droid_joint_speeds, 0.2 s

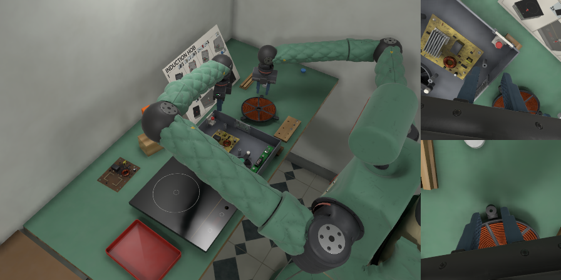R joints 86 70 -92 109 -93 85 104, 709 -449 58, 0 0 -100, -90 -44 0, 32. L joints 110 9 -111 92 -71 72 107, 744 -167 150, 0 0 -100, 52 -86 0, 35. Torso joints 587. Base. Camera 1 787 1289, 42 -51 -75, -76 -64 0

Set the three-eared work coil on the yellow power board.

[0.00, 0.00, 0.00, 0.00, 0.00, 0.00, 0.00, 0.71, 0.02, -0.39, -0.19, -0.07, 0.10, -0.25, 1.84, 0.70, 0.004, 0.000, 0.000, 0.00]
